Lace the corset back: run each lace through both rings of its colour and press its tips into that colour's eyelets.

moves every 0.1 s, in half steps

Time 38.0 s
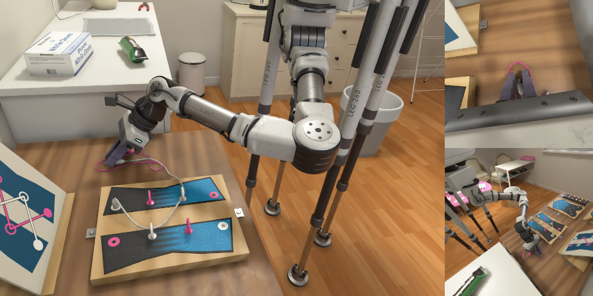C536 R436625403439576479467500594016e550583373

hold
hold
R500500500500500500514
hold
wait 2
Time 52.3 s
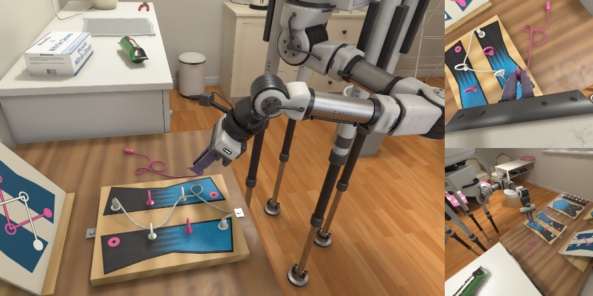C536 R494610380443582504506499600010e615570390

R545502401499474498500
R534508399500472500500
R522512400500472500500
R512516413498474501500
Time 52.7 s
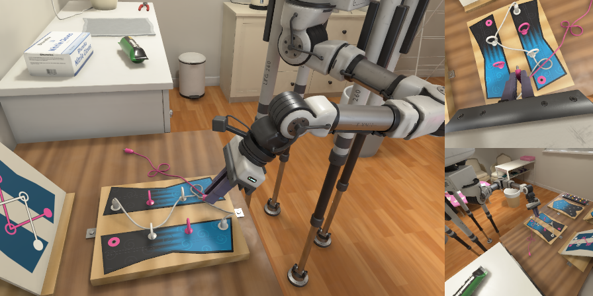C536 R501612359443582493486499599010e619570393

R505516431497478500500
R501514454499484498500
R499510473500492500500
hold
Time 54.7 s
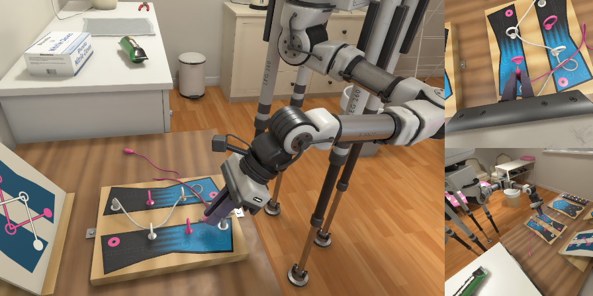C536 R501614350444582487477500597010e617571392

hold
hold
hold
hold
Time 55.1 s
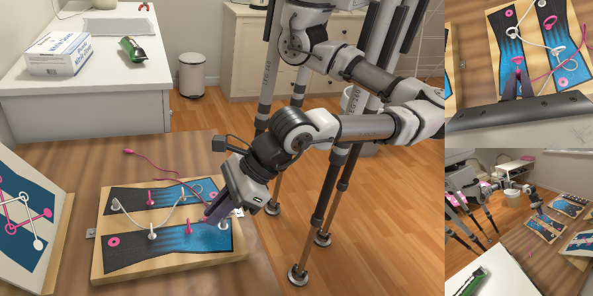C536 R501614350444582487477500597010e617571392

hold
hold
hold
hold
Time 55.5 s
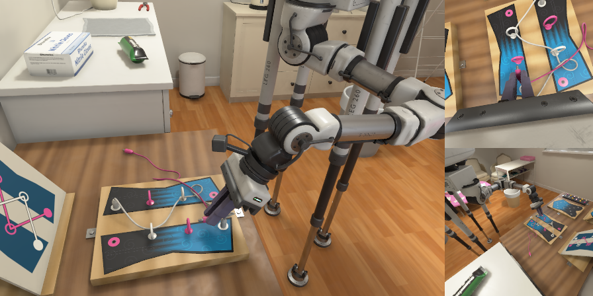C536 R501614350444582487477500597010e617571392

hold
hold
hold
hold
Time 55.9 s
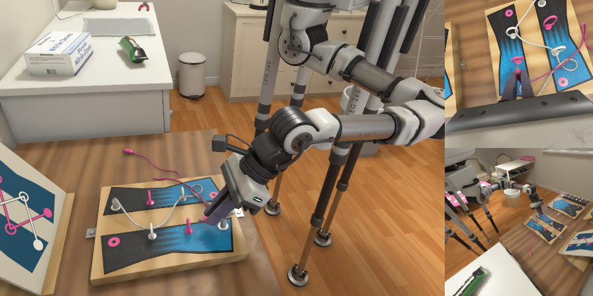C536 R501614350444582487477500597010e617571392

R496506501
R491514502
R490520500
R490522500
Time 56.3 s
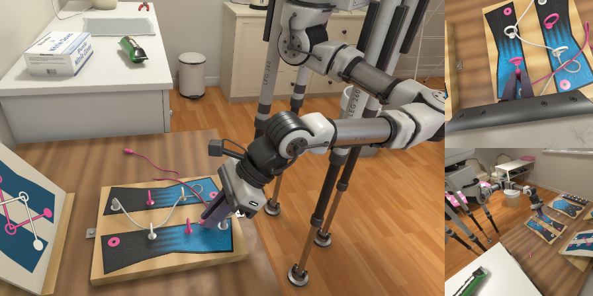C536 R500618350444582487477500597010e616573391

R493518500
R497512500
R502506499
hold
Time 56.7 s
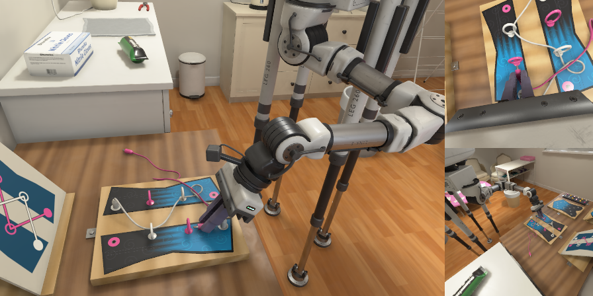C536 R499620350444582487477500597010e615574391

hold
hold
R500500500500500500514
hold
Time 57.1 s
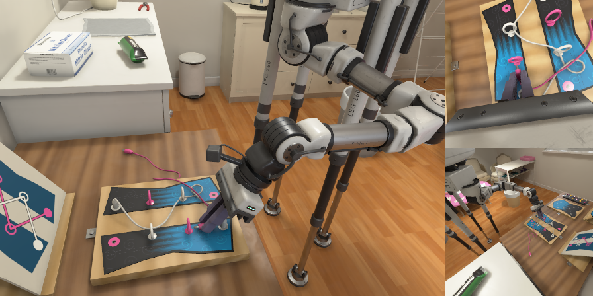C536 R499620350444582487477500597010e616574391

hold
hold
hold
hold
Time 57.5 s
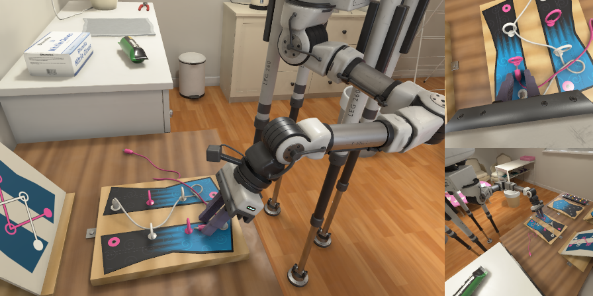C536 R499620350444582487477500597024e616574391

hold
hold
R501500502501500492500
R501500502504500482500
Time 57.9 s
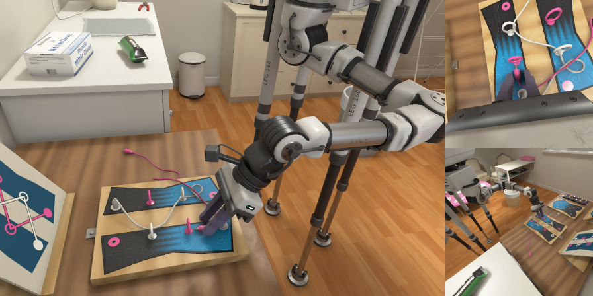C536 R499620350447584487477500597024e615573390

R503500500505500471500
R504500499508500464500
R504500499510500460500
R506500501510500460500
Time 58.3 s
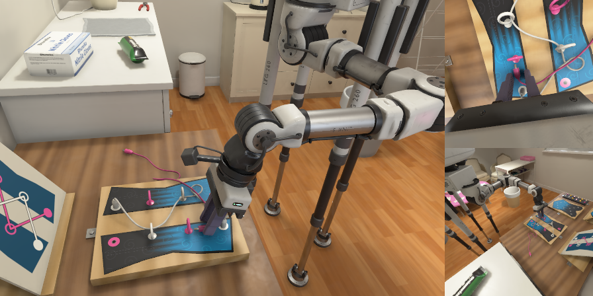C536 R500620350471596493477500597024e605561382

R506504501510500460500
R506504501508500461500
R504504502506500468500
R503504500505500476500
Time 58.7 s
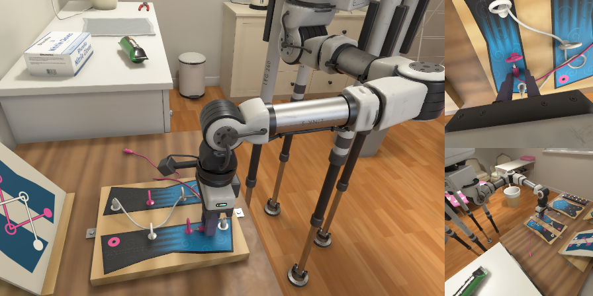C536 R501621351496600499477500597024e591552375

R503502500503500488500
hold
hold
hold
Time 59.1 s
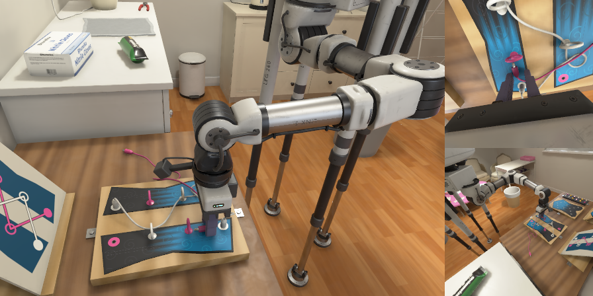C536 R502621351500600500477500597024e588551374

hold
hold
hold
hold
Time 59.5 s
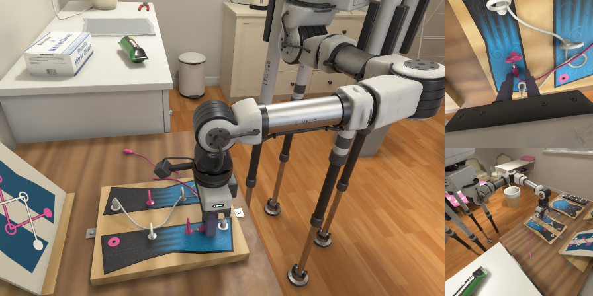C536 R502621351500600500477500597024e588551374

hold
hold
hold
hold
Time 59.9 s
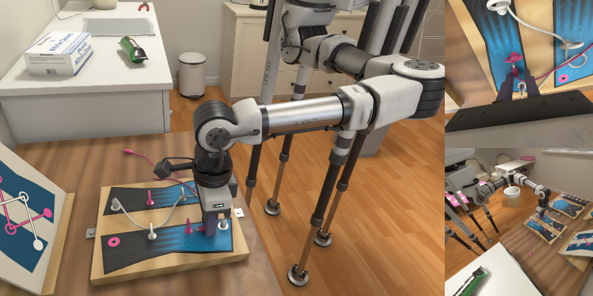C536 R502621351500600500477500597024e588551374

hold
hold
hold
hold
